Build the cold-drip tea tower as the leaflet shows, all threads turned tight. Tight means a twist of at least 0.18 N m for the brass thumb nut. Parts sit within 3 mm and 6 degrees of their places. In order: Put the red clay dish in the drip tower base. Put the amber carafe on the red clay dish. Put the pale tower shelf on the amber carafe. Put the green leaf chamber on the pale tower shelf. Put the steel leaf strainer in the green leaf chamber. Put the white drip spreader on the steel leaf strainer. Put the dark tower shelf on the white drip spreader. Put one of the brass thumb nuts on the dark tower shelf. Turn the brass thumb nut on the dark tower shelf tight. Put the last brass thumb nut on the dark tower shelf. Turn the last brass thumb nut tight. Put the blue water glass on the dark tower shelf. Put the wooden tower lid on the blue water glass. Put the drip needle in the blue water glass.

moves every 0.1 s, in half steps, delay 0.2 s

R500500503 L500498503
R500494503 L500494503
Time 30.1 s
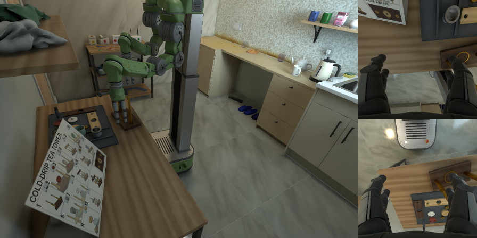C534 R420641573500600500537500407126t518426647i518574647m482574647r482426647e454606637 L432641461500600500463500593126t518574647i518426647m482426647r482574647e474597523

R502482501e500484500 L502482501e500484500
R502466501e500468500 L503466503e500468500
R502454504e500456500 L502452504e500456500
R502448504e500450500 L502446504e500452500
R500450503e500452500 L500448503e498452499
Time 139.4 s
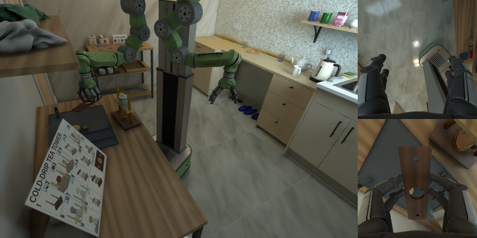C534 R377652511499600500597501475052t518464646i518532646m482532646r482464646e421597574 L575638505500600500401500484126t518574647i518426647m482426647r482574647e507586540

R548448480500464500500t500522494i500469490m500468489r500533490
R549448490500466500500t500523494i500468489m500466488r500534490
R548448501499466498500t500524494i500467488m500465487r500535489
R547450514501466498500t500525493i500466487m500464486r500537488
R547454526502466499500
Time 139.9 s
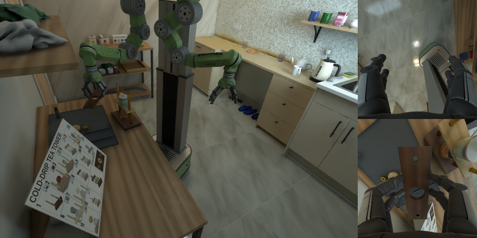C534 R389638506499600500600501509052t518464646i518532646m482532646r482464646e425592573 L575638505500600500401500484126t518574647i518426647m482426647r482574647e507586540

R548460536500466500500
R550468544499464498500
R552476552502464499500e526474557 Le500502500
R555484555502464499500e526480563 Le500504500
R556494557502468499500e522500562
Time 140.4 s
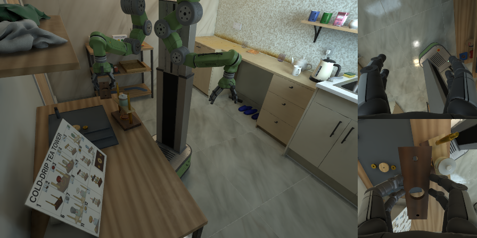C534 R403628514499600500591501541051t518464646i518532646m482532646r482464646e431585585 L575638505500600500401500484126t518574647i518426647m482426647r482574647e507586540

R555504555501476498500e519508561
R546508545501486498500 Le500496500
R535508534500494500500
R521508521500498500500
hold
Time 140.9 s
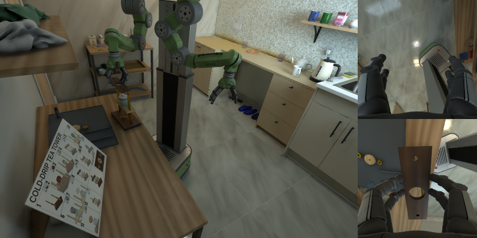C534 R416627527499600500580501560051t518464646i518532646m482532646r482464646e435586600 L575638505500600500401500484126t518574647i518426647m482426647r482574647e507586540

hold
R500500500
hold
R501504502499500498500
R501514504498500499500
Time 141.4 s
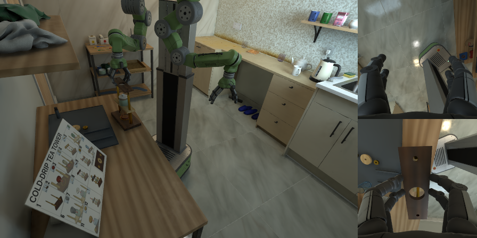C534 R418628529499600500580501560051t518464646i518532646m482532646r482464646e435586601 L575638505500600500401500484126t518574647i518426647m482426647r482574647e507586540

R501516504
hold
hold
hold
hold
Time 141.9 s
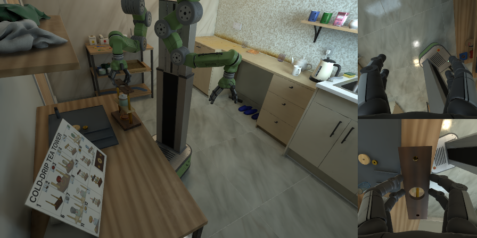C534 R418630529500600499580501560051t518464646i518532646m482532646r482464646e436588602 L575638505500600500401500484126t518574647i518426647m482426647r482574647e507586540

R498500501
hold
R498500501
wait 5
R500502500
R500504500
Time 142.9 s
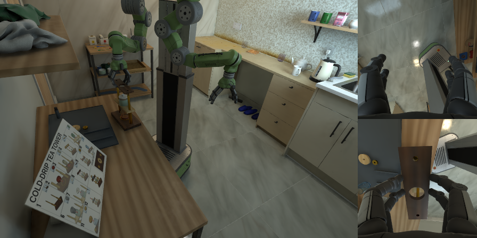C534 R418630529500600499580501560051t518464646i518532646m482532646r482464646e436588602 L575638505500600500401500484126t518574647i518426647m482426647r482574647e507586540

R500508500
R500510500
R501508502
R501504502
R500500500498500501500
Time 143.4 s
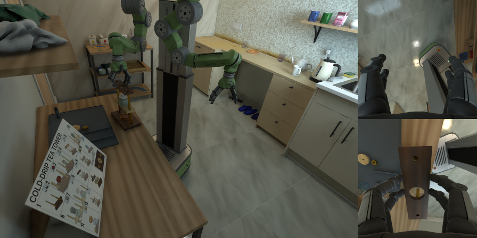C534 R418633529500600499580501560051t518464646i518532646m482532646r482464646e436589602 L575638505500600500401500484126t518574647i518426647m482426647r482574647e507586540

hold
hold
R501502502
R501506502
R501508502
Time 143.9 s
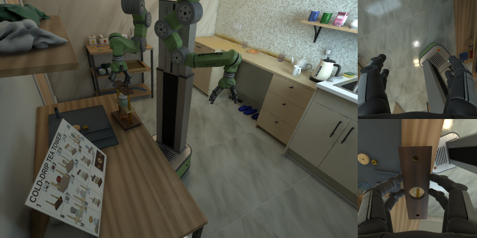C534 R418633529500600498580501560051t518464646i518532646m482532646r482464646e436589603 L575638505500600500401500484126t518574647i518426647m482426647r482574647e507586540

R501510502
R500510500
R498510501
R499510502
R501508502
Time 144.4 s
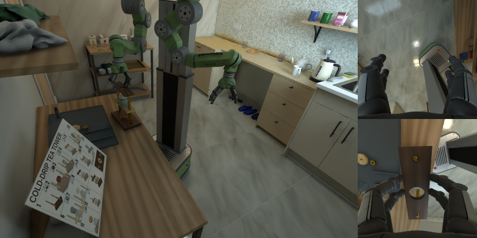C534 R418636529500600498580501560051t518464646i518532646m482532646r482464646e436591603 L575638505500600500401500484126t518574647i518426647m482426647r482574647e507586540

R501506502
hold
R500506500
R500500500
hold
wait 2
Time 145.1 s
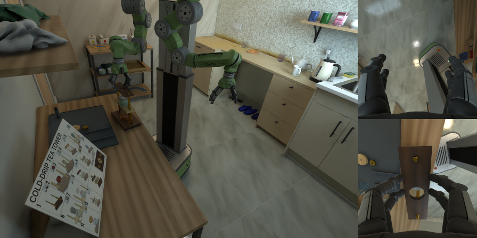C534 R418636529500600498580501560051t518464646i518532646m482532646r482464646e436591603 L575638505500600500401500484126t518574647i518426647m482426647r482574647e507586540

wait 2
Rt500514497i500480495m500479495r500521495
Rt500501500i500498500m500498500r500502500
Rt500499500i500501500m500501500r500499500
Rt500499500i500501500m500501500r500499500
Rt500499500i500501500m500501500r500499500
Rt500498500i500502500m500502500r500498500
Rt500492500i500511500m500511500r500492500
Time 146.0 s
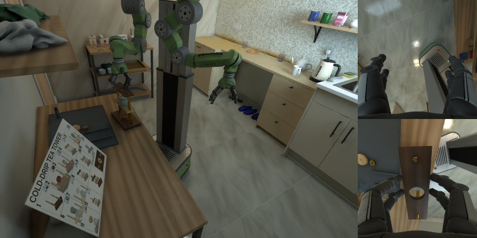C534 R418636529500600498580501560056t518462646i518534646m482534646r482462646e436591603 L575638505500600500401500484126t518574647i518426647m482426647r482574647e507586540

Rt500492500i500511500m500511500r500492500
Rt500496500r500495500
Ri500503500m500503500r500499500
R500492500
R500474500
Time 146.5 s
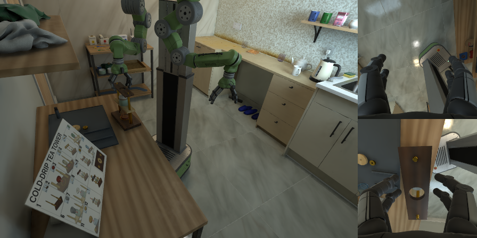C534 R418636529500600498580501560074t518455646i518545646m482545646r482455646e436591603 L575638505500600500401500484126t518574647i518426647m482426647r482574647e507586540

R497460497
R490456488502498499500
R476458474502492499500
R460460453500484500500
R449468444500476500500
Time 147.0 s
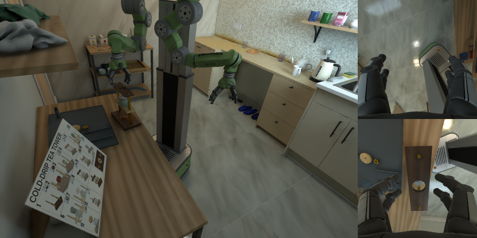C534 R416627526500600499578501562074t518455646i518545646m482545646r482455646e435586598 L575638505500600500401500484126t518574647i518426647m482426647r482574647e507586540

R448482448500470500500e480486435
R452496455500466500500e478496446
R456506463498464501500
R458514468498464501500
R459522472498464501500
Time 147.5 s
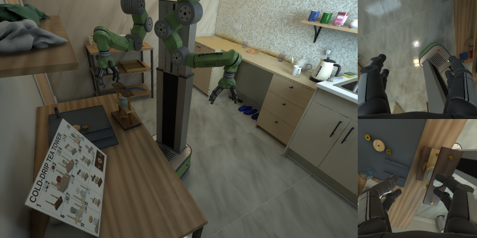C534 R403623513501600499558500582074t518455646i518545646m482545646r482455646e430582582 L575638505500600500401500484126t518574647i518426647m482426647r482574647e507586540

R461526472498464501500
R462532475501464502500
R463536479501464502500
R464540481498464501500
R467542485498464501500
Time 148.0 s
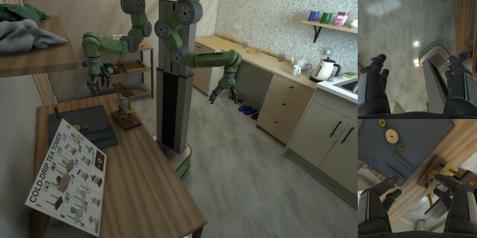C534 R392631506501600501527499596074t518455646i518545646m482545646r482455646e424584573 L575638505500600500401500484126t518574647i518426647m482426647r482574647e507586540

R469542486498462501500
R470544488498464501500
R470546490499464502500
R473546491499464502500
R473548491498464501500
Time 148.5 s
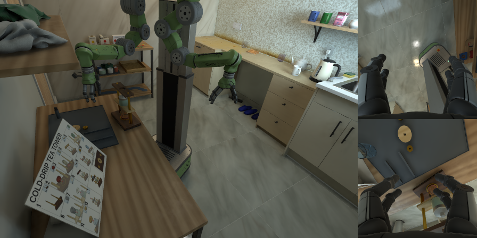C534 R383643501501600501493499600074t518455646i518545646m482545646r482455646e420586568 L575638505500600500401500484126t518574647i518426647m482426647r482574647e507586540

R471548492498464501500
R469550492499464502500
R468554490499466502500
R468558488498472501500
R470554490498482501500
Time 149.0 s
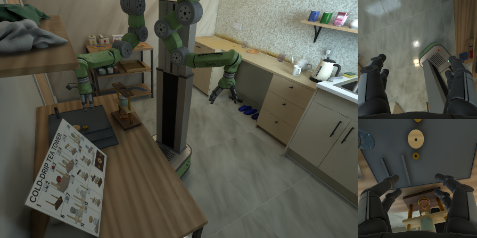C534 R375657498501600501460499592074t518455646i518545646m482545646r482455646e415589563 L575638505500600500401500484126t518574647i518426647m482426647r482574647e507586540

R476542494498490501500
R487526499
R496510501
hold
hold
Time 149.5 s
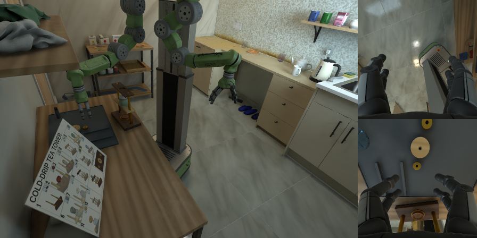C534 R370667496501600500452500588074t518455646i518545646m482545646r482455646e412590559 L575638505500600500401500484126t518574647i518426647m482426647r482574647e507586540

R501498502
hold
Rt500503500i500497500m500497500r500503500
R501504502500496500500t500508500i500492500m500492500r500508500
R501510504501492502500t500512500i500488500m500488500r500512500
R499512504501490502500t500512500i500488500m500488500r500512500
